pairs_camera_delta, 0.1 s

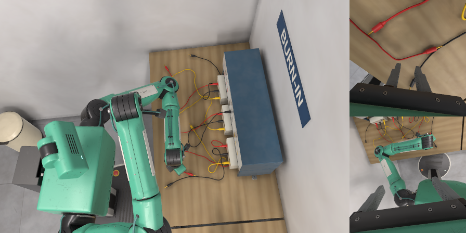R -121 2 1053, 6 13 99, 8 99 -14, 110. L 10 263 1573, 7 40 92, 62 70 -35, 32. Base. Camera 1611, -8 -38 -92

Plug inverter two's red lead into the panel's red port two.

R: position x=+0 y=+0 z=+0 | L: position x=+3 y=+0 z=-2 rotation rx=-0.1 ry=+2.0 rz=+2.4 | base forward=+0 left=+0 turn_left=+0.0
